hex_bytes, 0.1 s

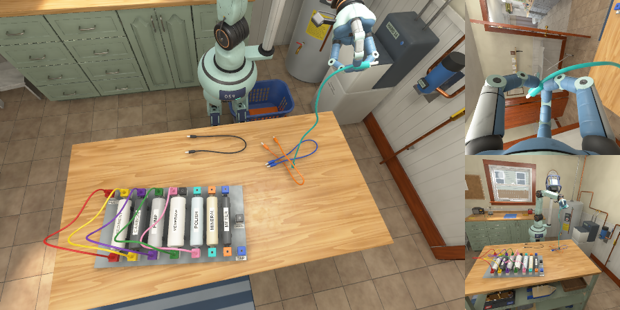R 299 352 397, 1 28 -96, 38 89 27, 7, tips 0 -14 133, 6 6 131, -4 10 131. Base. Camera 937, 4 90 44, 100 -4 0

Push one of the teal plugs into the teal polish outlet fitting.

7FF7FA800800800800FFF800800800800800800800800800800800800
